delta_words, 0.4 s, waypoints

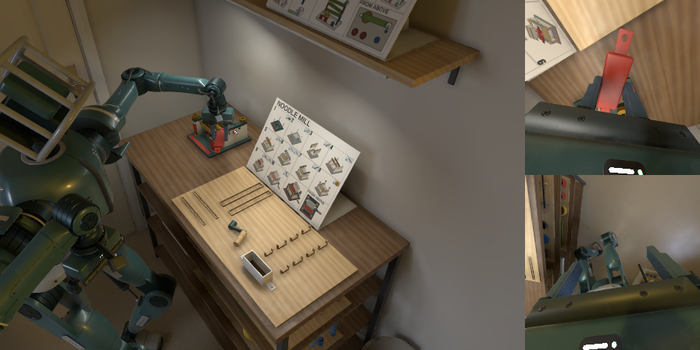R -332 740 510, -1 100 0, -39 0 -92, 110. L -165 919 1282, 0 100 0, -100 0 8, 37. Base. Camera 1854, 0 65 76, 100 0 0

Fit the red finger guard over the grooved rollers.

R right 0 L left 27 up 12 away 95 ccw 25 close 37 B500500500
